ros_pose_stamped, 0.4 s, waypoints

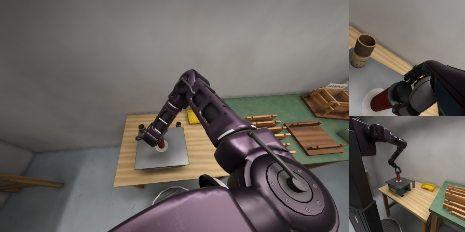R 442 -85 307, -1 0 -100, 83 -56 -1, 51, tips 12 8 104, 18 71 105, 3 71 105, -11 71 103, -23 73 92. Base. Head -25 53. Camera 118 -32 929, 54 -25 -80, -42 -91 0
pose: {position: {x: 0.4421, y: -0.0848, z: 0.3066}, orientation: {x: -0.883, y: -0.468, z: 0.003, w: 0.003}}
gripper: {position: 0.0506}
thumb: {thumb_x: 0.0123, thumb_y: 0.0076, thumb_z: 0.1045}
index: {index_x: 0.0178, index_y: 0.0706, index_z: 0.1055}
middle: {middle_x: 0.0035, middle_y: 0.0710, middle_z: 0.1054}
ring: {ring_x: -0.0106, ring_y: 0.0711, ring_z: 0.1026}
little: {little_x: -0.0231, little_y: 0.0732, little_z: 0.0917}
base: {forward: 0.0000, left: 0.0000, turn_left: 0.000}
head: {pan: -0.434, tilt: 0.929}

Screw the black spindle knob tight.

pose: {position: {x: 0.4410, y: -0.0857, z: 0.3063}, orientation: {x: -0.584, y: -0.812, z: 0.000, w: 0.001}}
gripper: {position: 0.0502}
thumb: {thumb_x: 0.0120, thumb_y: 0.0072, thumb_z: 0.1045}
index: {index_x: 0.0178, index_y: 0.0704, index_z: 0.1055}
middle: {middle_x: 0.0038, middle_y: 0.0719, middle_z: 0.1054}
ring: {ring_x: -0.0106, ring_y: 0.0714, ring_z: 0.1026}
little: {little_x: -0.0236, little_y: 0.0734, little_z: 0.0912}
base: {forward: 0.0000, left: 0.0001, turn_left: 0.000}
